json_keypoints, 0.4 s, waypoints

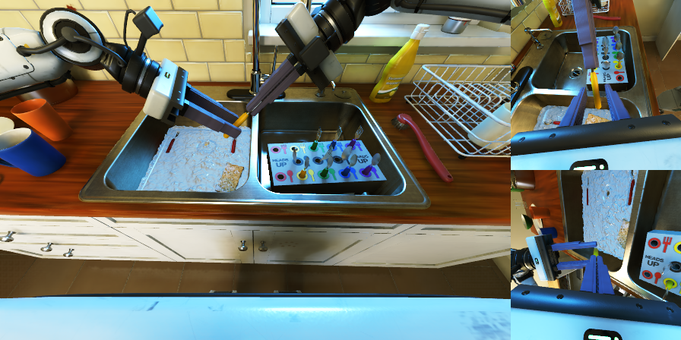R 477 4 282, -13 70 -70, -14 -72 -69, 2. L 469 52 243, 14 -75 -65, -98 -18 0, 40. Base. Head 0 52. Camera 145 0 488, 62 0 -79, 0 -100 0
{"right": {"points": [492.7, -79.9, 366.6, 478.7, 11.7, 289.5, 475.8, -3.8, 274.7]}, "left": {"points": [452.7, 142.1, 320.2, 439.2, 46.5, 242.7, 498.7, 57.3, 242.7]}, "base": [0.0, 0.0, 0.000], "head": [0.001, 0.908]}

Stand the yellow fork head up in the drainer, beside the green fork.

{"right": {"points": [493.8, -81.6, 370.2, 480.4, 5.9, 288.5, 477.9, -9.2, 275.3]}, "left": {"points": [454.2, 149.7, 323.3, 442.9, 54.3, 245.4, 501.8, 67.4, 244.2]}, "head": [-0.003, 0.902]}
